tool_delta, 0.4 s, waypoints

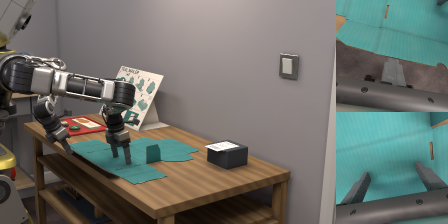R -176 607 1773, 15 98 11, 59 0 -81, 90. L -387 588 1790, 39 88 28, 58 0 -81, 0. Base. Camera 1423, 0 23 97, 100 -1 0

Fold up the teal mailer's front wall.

R495502515500499499501 L537501490500502500500 B500500500
